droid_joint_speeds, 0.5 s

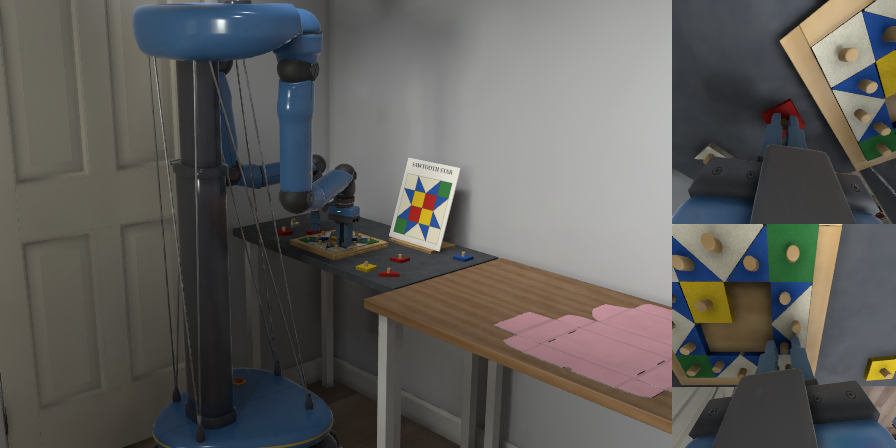R joints -24 -9 106 0 -98 13, 355 -95 37, 0 0 -100, 19 -98 0, 21. L joints -12 -1 96 0 -95 -33, 424 140 26, 0 0 -100, -71 -71 0, 11. Torso joints 696. Base. Camera -1365 -2098 810, 62 74 -26, 77 -64 0

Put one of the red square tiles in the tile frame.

[0.10, -0.07, 0.23, 0.00, -0.15, -0.12, 0.73, -0.10, -0.01, 0.24, 0.00, -0.22, 0.12, 1.00, 0.000, 0.000, 0.000, 0.000]
